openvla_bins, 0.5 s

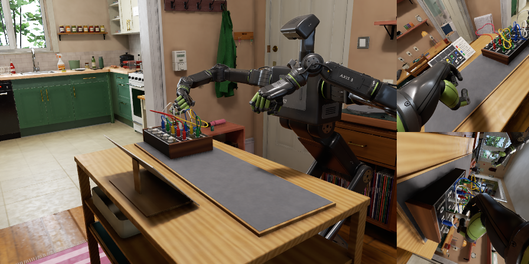R -117 -82 1493, -63 67 -40, 65 17 -74, 2, tips 17 34 106, 18 58 108, 7 45 63, -10 43 56, -22 42 51. L 220 -57 1099, -19 88 43, 97 10 22, 12, tips 17 -27 107, 17 -66 108, 6 -43 74, -10 -40 66, -22 -39 59. Base. Camera 450, -3 -96 -27

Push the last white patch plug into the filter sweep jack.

129 133 127 126 126 135 0 128 128 128 128 128 128 128 128 128 128 128 128 128 128 128 128 128 128 128 128 128 34 128 128 128 128 128 128 128 128 128 128 128 128 128 128 128 128 128 128
